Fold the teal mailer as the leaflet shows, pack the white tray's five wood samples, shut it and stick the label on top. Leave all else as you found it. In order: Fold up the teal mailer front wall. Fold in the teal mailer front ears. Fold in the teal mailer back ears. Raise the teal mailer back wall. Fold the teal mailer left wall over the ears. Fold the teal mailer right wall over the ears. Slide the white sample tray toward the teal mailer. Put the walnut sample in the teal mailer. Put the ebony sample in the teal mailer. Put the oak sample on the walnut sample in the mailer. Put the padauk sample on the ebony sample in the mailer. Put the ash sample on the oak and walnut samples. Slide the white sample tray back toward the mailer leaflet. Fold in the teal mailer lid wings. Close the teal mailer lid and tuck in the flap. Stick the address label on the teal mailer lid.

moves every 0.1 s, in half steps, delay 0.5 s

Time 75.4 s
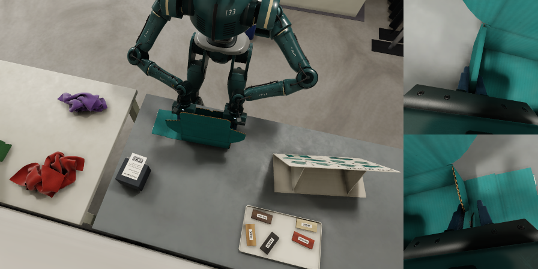C566 R477814403491589454402500520030e422766473 L538819390490587451402500520009e614746423

R401494517524500496500
R399504516521500496500
R399508516521500496500
R405524514524500496500
R414546513524500496500e480488521
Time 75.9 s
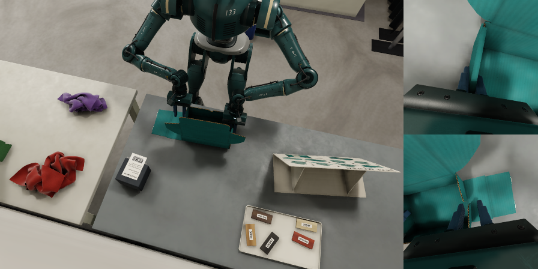C566 R468797407494595470402500520030e415758473 L538819390490587451402500520009e614746423

R432560512518500497500
R447562510513500498500
R467548508510500499500
R486522503
R498504499
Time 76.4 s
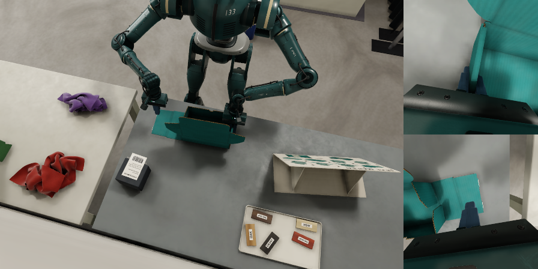C566 R442801412499600491402500520000e405753482 L538819390490587451402500520009e614746423

R500500500
hold
R504518498
R512550491
R512564491
